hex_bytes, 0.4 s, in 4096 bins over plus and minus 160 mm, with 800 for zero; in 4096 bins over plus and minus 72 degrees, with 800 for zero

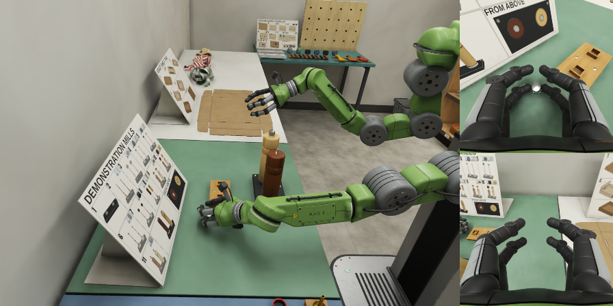R 103 465 1099, -89 44 -10, -11 0 99, 34, tips 18 -25 147, 18 25 146, -18 25 146, -18 -25 146. L -38 652 714, -61 53 59, 70 0 72, 8, tips 18 11 146, 18 -12 146, -18 -16 147, -18 16 147. Base. Camera 1480, 2 52 85, 100 -5 0

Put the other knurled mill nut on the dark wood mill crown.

800800800800800800BA88008008008008008008008008008008008008378077DB800800800F6980080080080080080080080080080080B80D800800800
